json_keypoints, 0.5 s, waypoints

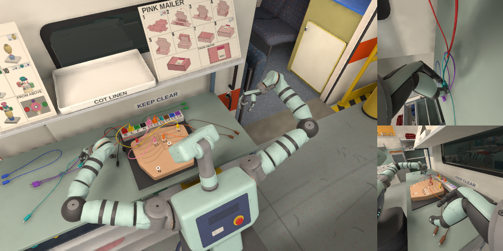R 432 -360 200, -51 57 -64, 74 67 0, 16, tips 13 19 104, 13 59 105, 5 37 62. L 588 463 57, -16 68 -72, -97 -23 0, 2, tips 12 -28 104, 13 -48 105, 6 -37 54. Base. Camera -226 263 1096, 58 -27 -76, -44 -90 -2
{"right": {"points": [493.3, -428.6, 276.9, 418.2, -372.6, 199.8, 444.9, -348.3, 199.8], "thumb": [13.2, 19.4, 104.0], "index": [13.3, 59.3, 105.0], "middle": [4.8, 36.9, 62.0]}, "left": {"points": [607.2, 382.0, 143.2, 576.8, 460.5, 57.0, 598.6, 465.7, 56.9], "thumb": [12.4, -27.5, 104.2], "index": [13.3, -47.6, 105.5], "middle": [5.6, -37.3, 53.8]}, "base": [0.0, 0.0, 0.000]}

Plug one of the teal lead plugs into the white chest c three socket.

{"right": {"points": [492.7, -430.2, 276.8, 418.1, -373.6, 199.6, 444.9, -349.2, 200.0], "thumb": [13.3, 19.4, 103.7], "index": [13.1, 60.1, 105.0], "middle": [4.7, 36.9, 62.1]}, "left": {"points": [602.4, 283.3, 231.8, 588.9, 344.6, 129.0, 608.9, 344.2, 128.1], "thumb": [14.7, -43.1, 98.7], "index": [16.2, -32.1, 99.3], "middle": [5.6, -37.7, 52.9]}, "base": [-0.3, 0.0, 0.000]}
